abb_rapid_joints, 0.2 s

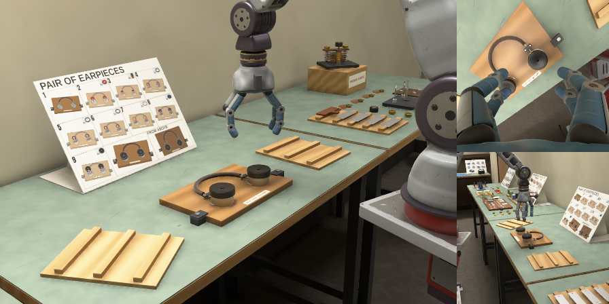R joints 74 20 119 0 41 128, 397 -445 983, 0 -1 -100, -93 37 0, 80, tips 19 -48 147, 18 48 147, -18 48 147, -18 -48 146. Torso joints 428. Camera 1047 502 1336, -49 -80 -34, -85 53 -2
MoveAbsJ [74.4,20.2,118.9,-0.3,40.7,127.9], vmax, fine, tool0;
g_MoveTo 80.4;
Set_thumb [18.7,-48.0,146.8];
Set_index [18.4,48.4,146.9];
Set_middle [-18.4,48.2,146.6];
Set_ring [-18.4,-48.0,146.4];
Set_torso [427.8];

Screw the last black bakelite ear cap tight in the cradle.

MoveAbsJ [72.9,17.7,117.2,-0.2,45.1,129.2], vmax, fine, tool0;
g_MoveTo 80.3;
Set_thumb [18.7,-48.5,146.3];
Set_index [18.4,48.3,147.0];
Set_middle [-18.4,48.2,146.7];
Set_ring [-18.4,-47.9,146.4];
